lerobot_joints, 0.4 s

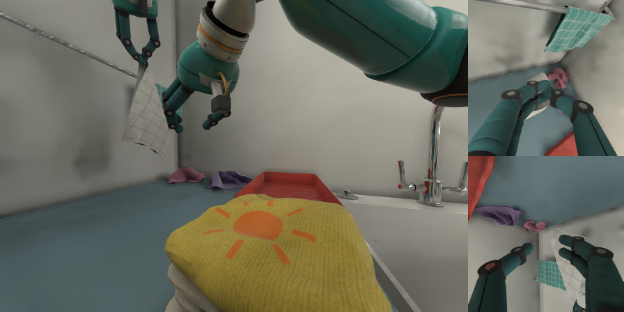R joints 101 41 -56 123 42 -87 -19, 515 60 208, 75 38 -54, -46 89 -1, 40, tips 0 -29 146, 12 28 147, -12 28 147. L joints 153 -17 103 84 -98 -72 97, 629 217 397, 68 27 -68, 60 -74 31, 0, tips 0 4 145, 12 -1 145, -12 -3 148. Torso joints 432. Base. Head -3 3. Camera 194 -5 157, 100 -5 -5, -5 -100 0
{"right_j1.pos": 101.5, "right_j2.pos": 40.8, "right_j3.pos": -56.1, "right_j4.pos": 122.8, "right_j5.pos": 41.8, "right_j6.pos": -87.2, "right_j7.pos": -19.1, "right_grip.pos": 32, "right_thumb_x.pos": 0.0, "right_thumb_y.pos": -29.2, "right_thumb_z.pos": 145.8, "right_index_x.pos": 11.5, "right_index_y.pos": 28.3, "right_index_z.pos": 146.8, "right_middle_x.pos": -11.5, "right_middle_y.pos": 28.0, "right_middle_z.pos": 146.6, "left_j1.pos": 153.2, "left_j2.pos": -17.0, "left_j3.pos": 103.5, "left_j4.pos": 84.1, "left_j5.pos": -98.0, "left_j6.pos": -71.9, "left_j7.pos": 97.3, "left_grip.pos": 0, "left_thumb_x.pos": 0.0, "left_thumb_y.pos": 3.7, "left_thumb_z.pos": 145.0, "left_index_x.pos": 11.5, "left_index_y.pos": -1.1, "left_index_z.pos": 145.1, "left_middle_x.pos": -11.5, "left_middle_y.pos": -2.8, "left_middle_z.pos": 147.6, "t1.pos": 432.3, "forward.pos": 0.0, "left.pos": 0.0, "turn_left.pos": 0.0, "pan.pos": -2.9, "tilt.pos": 2.8}

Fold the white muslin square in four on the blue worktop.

{"right_j1.pos": 101.5, "right_j2.pos": 40.8, "right_j3.pos": -56.1, "right_j4.pos": 122.8, "right_j5.pos": 41.8, "right_j6.pos": -87.2, "right_j7.pos": -19.1, "right_grip.pos": 32, "right_thumb_x.pos": 0.0, "right_thumb_y.pos": -29.3, "right_thumb_z.pos": 145.7, "right_index_x.pos": 11.5, "right_index_y.pos": 28.3, "right_index_z.pos": 146.8, "right_middle_x.pos": -11.5, "right_middle_y.pos": 28.4, "right_middle_z.pos": 146.5, "left_j1.pos": 149.5, "left_j2.pos": -18.0, "left_j3.pos": 98.5, "left_j4.pos": 81.1, "left_j5.pos": -106.2, "left_j6.pos": -71.9, "left_j7.pos": 104.3, "left_grip.pos": 0, "left_thumb_x.pos": 0.0, "left_thumb_y.pos": -24.0, "left_thumb_z.pos": 126.3, "left_index_x.pos": 11.5, "left_index_y.pos": 20.2, "left_index_z.pos": 132.4, "left_middle_x.pos": -11.5, "left_middle_y.pos": 21.6, "left_middle_z.pos": 132.2, "t1.pos": 432.3, "forward.pos": 0.0, "left.pos": -0.1, "turn_left.pos": 0.0, "pan.pos": -2.8, "tilt.pos": 2.9}
